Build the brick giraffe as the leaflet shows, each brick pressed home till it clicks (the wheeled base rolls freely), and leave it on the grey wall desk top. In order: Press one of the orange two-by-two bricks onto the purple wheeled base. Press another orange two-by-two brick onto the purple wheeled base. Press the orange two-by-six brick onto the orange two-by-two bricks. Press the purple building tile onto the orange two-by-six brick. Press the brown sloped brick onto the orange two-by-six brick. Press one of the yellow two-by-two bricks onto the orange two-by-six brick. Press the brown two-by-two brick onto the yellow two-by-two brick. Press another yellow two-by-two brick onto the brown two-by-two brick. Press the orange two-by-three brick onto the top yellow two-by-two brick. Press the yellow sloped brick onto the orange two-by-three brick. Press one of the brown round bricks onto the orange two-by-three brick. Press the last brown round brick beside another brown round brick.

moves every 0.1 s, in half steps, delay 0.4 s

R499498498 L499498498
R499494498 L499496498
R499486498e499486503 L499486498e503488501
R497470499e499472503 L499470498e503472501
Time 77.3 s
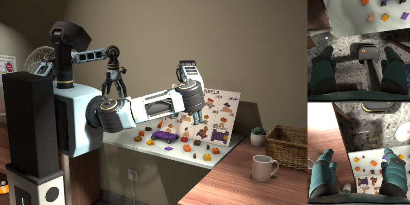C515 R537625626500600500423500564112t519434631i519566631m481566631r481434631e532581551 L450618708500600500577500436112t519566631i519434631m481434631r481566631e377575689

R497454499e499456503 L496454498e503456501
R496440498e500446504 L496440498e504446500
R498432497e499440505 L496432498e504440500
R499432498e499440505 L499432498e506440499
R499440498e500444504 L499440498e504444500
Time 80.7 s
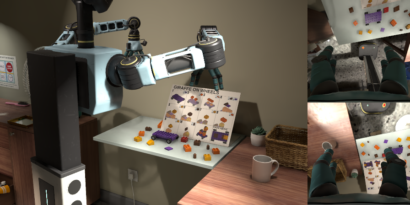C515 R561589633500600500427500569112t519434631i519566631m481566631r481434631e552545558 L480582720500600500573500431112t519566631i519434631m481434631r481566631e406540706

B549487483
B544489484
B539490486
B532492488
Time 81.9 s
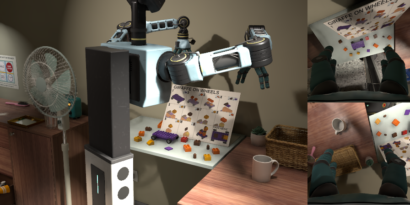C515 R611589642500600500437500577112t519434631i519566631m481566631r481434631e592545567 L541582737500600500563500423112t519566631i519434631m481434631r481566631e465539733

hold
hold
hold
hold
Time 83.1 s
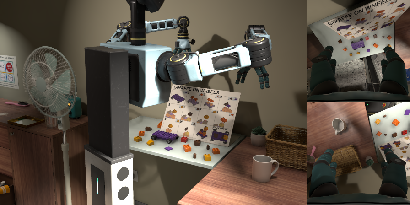C515 R611589641500600500437500577112t519434631i519566631m481566631r481434631e592545568 L541582737500600500563500423112t519566631i519434631m481434631r481566631e465540733

E554521
hold
hold
hold
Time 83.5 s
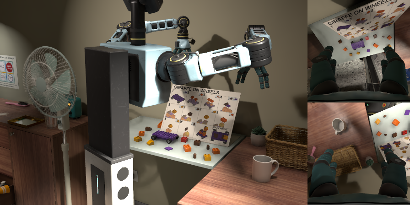C515 R611589641500600500437500577112t519434631i519566631m481566631r481434631e592545568 L541582737500600500563500423112t519566631i519434631m481434631r481566631e465540733

hold
hold
hold
L499502496500496500500t500493500i500507500m500507500r500493500
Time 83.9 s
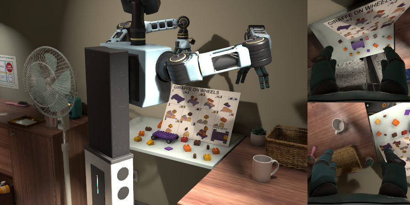C515 R611589641500600500437500577112t519434631i519566631m481566631r481434631e592545568 L541582737500600500563500423112t519566631i519434631m481434631r481566631e465540733

L502506491500490500500t500488500i500512500m500512500r500488500
L511520480499476502500t500488500i500512500m500512500r500488500
L520534469497458503500t500489500i500511500m500511500r500489500
L529552456495438504500t500489500i500511500m500511500r500489500
L536566446495422504500t500489500i500511500m500511500r500489500
L540576438492412502500t500489500i500511500m500511500r500489500
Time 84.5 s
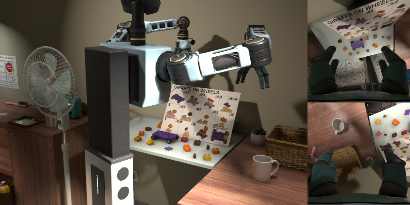C515 R611589641500600500437500577112t519434631i519566631m481566631r481434631e592545568 L541583737500600500566500425099t519557631i519442631m481442631r481558631e465540733

L542582436492408502500t500489500i500511500m500511500r500489500
L542586436492408500500t500496500i500510500m500510500r500490500
L542588436492408500500t500496500i500504500m500504500r500496500e541520490
L542592436491408498500t500499500
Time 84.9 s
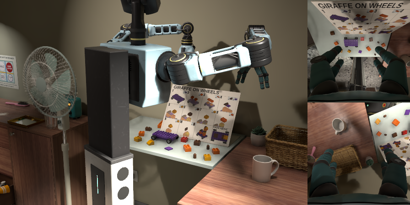C515 R611589641500600500437500577112t519434631i519566631m481566631r481434631e592545568 L547593728498600496590500457069t519542631i519456631m481456631r481544631e471542732

L542596436491408496500t500493499i500508499m500508499r500492499
L542600436493410496500t500499500i500501500m500501500r500499500
L542604436492412494500t500493499i500510499m500510499r500490499
L543606433492414494500t500502500i500499500m500499500r500501500
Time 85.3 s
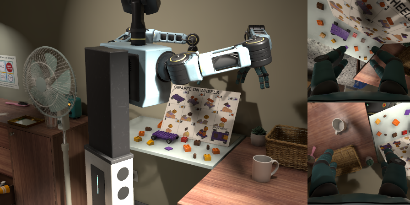C515 R611589641500600500437500577112t519434631i519566631m481566631r481434631e592545568 L553605719499600492600501501056t519536631i519464631m481464631r481536631e476545731

L543608433494414493500i500498500m500498500r500502500
L545610431494416493500
L545612431495418491500
L544614429495420491500
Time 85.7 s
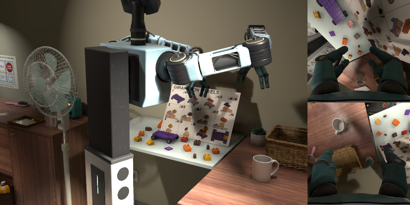C515 R611589641500600500437500577112t519434631i519566631m481566631r481434631e592545568 L561622709506599489587500549045t519531631i519470631m481470631r481531631e483550729

L546614428497422490500
L547612426497424490500
L549610423499426490500
L549600425499430490500
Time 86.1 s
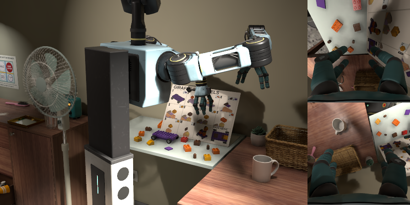C515 R611589641500600500437500577112t519434631i519566631m481566631r481434631e592545568 L568640698513599491555501584051t519534631i519466631m481466631r481534631e491556725

L548586428502438491500e561556409
L542564436502452491500
L534544446502466493500
L523524464501480496500e518538455
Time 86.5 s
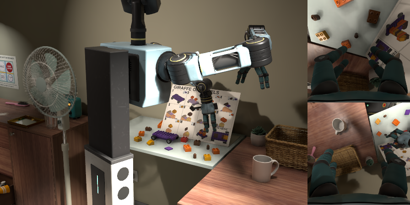C515 R611589641500600500437500577112t519434631i519566631m481566631r481434631e592545568 L576658686520598496515501599052t519534631i519466631m481466631r481534631e502565716

L513512480e505528476
L504504493501496498500e500522492
hold
hold
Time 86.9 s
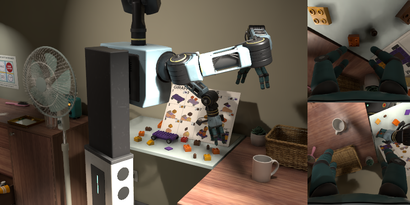C515 R611589641500600500437500577112t519434631i519566631m481566631r481434631e592545568 L583669676523597503489500599052t519534631i519466631m481466631r481534631e511574702

hold
hold
hold
hold
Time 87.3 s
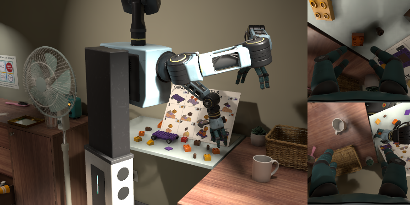C515 R611589641500600500437500577112t519434631i519566631m481566631r481434631e592545568 L585670674524597504486500599052t519534631i519466631m481466631r481534631e512577700

L494496500
hold
hold
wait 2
L497512497498504501500t500495500i500505500m500505500r500495500
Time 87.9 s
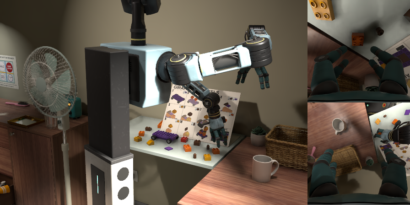C515 R611589641500600500437500577112t519434631i519566631m481566631r481434631e592545568 L584670674524597504486500599052t519534631i519466631m481466631r481534631e511577700

L496526495498506499500
L496540495t500495500i500505500m500505500r500495500
L497546497t500495500i500505500m500505500r500495500
L498540499t500495500i500505500m500505500r500495500
L498530499t500495500i500505500m500505500r500495500
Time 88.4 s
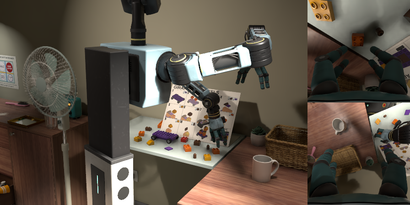C515 R611589641500600500437500577112t519434631i519566631m481566631r481434631e592545568 L584671674524597503487500599048t519532631i519468631m481468631r481532631e511577700

Lt500495500i500505500m500505500r500495500
L496506501t500495500i500505500m500505500r500495500
Lt500495500i500505500m500505500r500495500
Lt500501500i500501500m500505500r500495500
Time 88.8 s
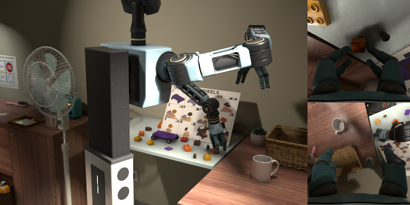C515 R611589641500600500437500577112t519434631i519566631m481566631r481434631e592545568 L584678673524597502488501599036t519526631i519474631m481474631r481527631e511583697

Lt500501500m500505500r500495500
Lm500505500r500495500
Lm500505500r500495500
Lm500505500r500495500
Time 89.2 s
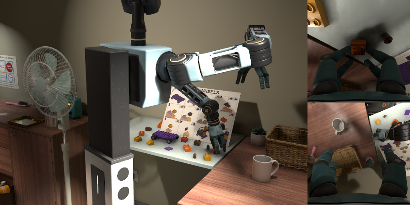C515 R611589641500600500437500577112t519434631i519566631m481566631r481434631e592545568 L584679673524597502488501599029t519521631i519477632m481479631r481521631e511584696

Lm500505500r500495500
Lm500505500r500495500
Lm500505500r500495500
Lm500505500r500495500
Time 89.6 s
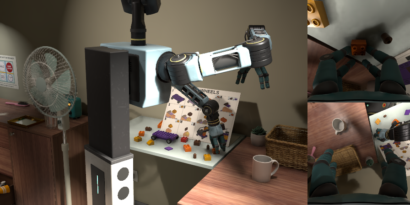C515 R611589641500600500437500577112t519434631i519566631m481566631r481434631e592545568 L584679674524597502488501599030t519523631i519477632m481485631r481515631e511584696

Lm500505500r500495500
Lt500495498i500508497m500506497r500494497
L498496501t500485495i500524491m500520489r500480489
L498490501t500476489i500536481m500531477r500469477
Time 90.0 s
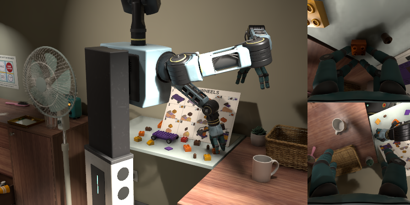C515 R611589641500600500437500577112t519434631i519566631m481566631r481434631e592545568 L584679674524597502488501599030t519523631i519477632m481490631r481510631e511584696

L487474506500504500500t500473488i500539478m500534474r500466474
L471454517500510500500t500474488i500539478
L446440536500520500500
L417436557500530500500
L393442575501538502500
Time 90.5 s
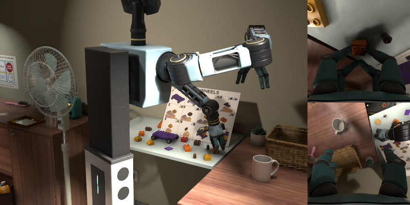C515 R611589641500600500437500577112t519434631i519566631m481566631r481434631e592545568 L584679674524597502488501599025t519521630i519479631m481495630r481505630e511584696

L376450584501544502500e408426612
L369458588499546502500e395440603
L365464589499546502500e376464596
L365470589499544502500e357490587
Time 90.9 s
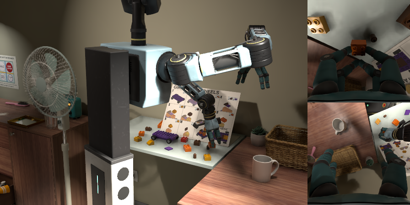C515 R611589641500600500437500577112t519434631i519566631m481566631r481434631e592545568 L578671678525597501497500600025t519520630i519479631m481495630r481505630e507575708

Re501502504 L366476591501544502500e347498576
L371484587501542502500e348504557
L380492581501540502500e359508539
L399500569499534502500
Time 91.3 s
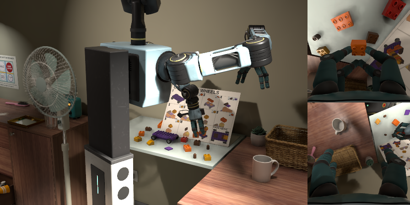C515 R611589641500600500437500577112t519434631i519566631m481566631r481434631e592545568 L558664692524597495521500598025t519520630i519479631m481495630r481505630e491565726

L419512552499526502500
L445518535501518502500
L470518517
L485512506e487514499
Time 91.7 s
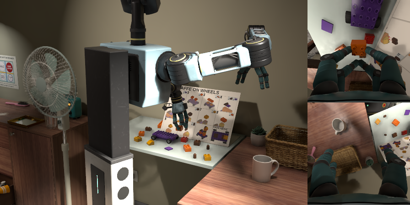C515 R611589641500600500437500577112t519434631i519566631m481566631r481434631e592546568 L538661707522597490543500590025t519520630i519479631m481495630r481505630e467565737

Le496510499
L498502501500500500500
hold
hold
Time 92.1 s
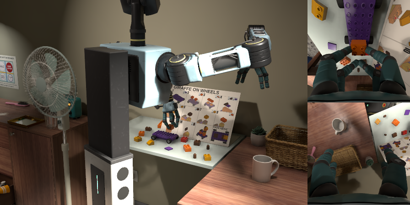C515 R611589641500600500437500577112t519434631i519566631m481566631r481434631e592546568 L528663714520597487554500584025t519520630i519479631m481495630r481505630e456566738

hold
hold
hold
L499498496
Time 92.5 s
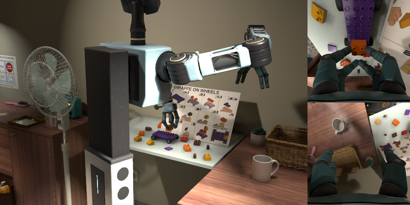C515 R611589641500600500437500577112t519434631i519566631m481566631r481434631e592545568 L527664714520597487554500584025t519520630i519479631m481495630r481505630e455567738

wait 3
L501510496498500501500
L503520495496500501500
L503526495
L501522498
L499514498
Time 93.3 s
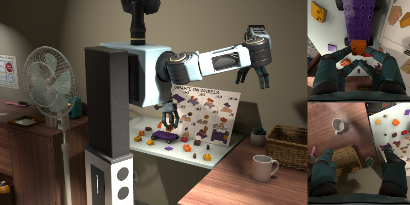C515 R611589641500600500437500577112t519434631i519566631m481566631r481434631e592545568 L528664714520597487554500584025t519520630i519479631m481495630r481505630e455567738

hold
hold
hold
hold
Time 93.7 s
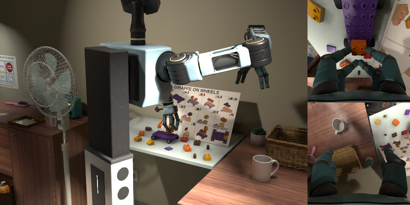C515 R611589641500600500437500577112t519434631i519566631m481566631r481434631e592545568 L528667714519597485554502584025t519520630i519479631m481495630r481505630e457569738

L498506501
L497512503501500502500
L497514503
L498512501
L498510499t500475489i500539477
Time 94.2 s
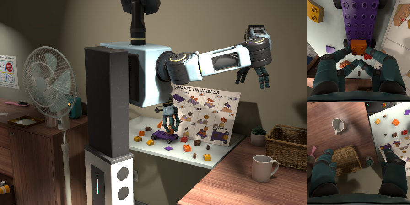C515 R611589641500600500437500577112t519434631i519566631m481566631r481434631e592545568 L528668714519597485554502584025t519520630i519479631m481495630r481505630e457570738

L498510499
L498512499
L498514499
L498520499
